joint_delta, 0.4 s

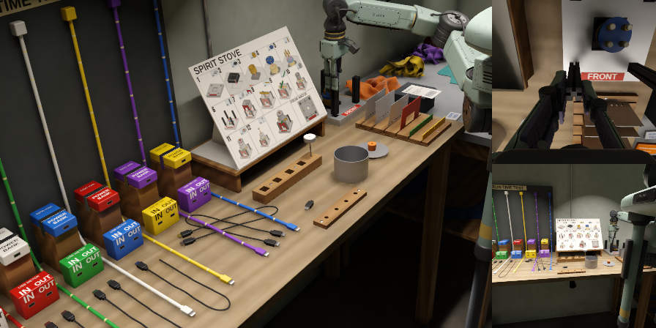R joints 44 107 -75 92 -72 103 -138, 733 46 1002, 1 0 -100, 19 -98 0, 19. Torso joints 618. Base. Camera -483 1326 1703, 70 -52 -49, -63 -78 -8

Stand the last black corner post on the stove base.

R504492494511493491503490 B500500500
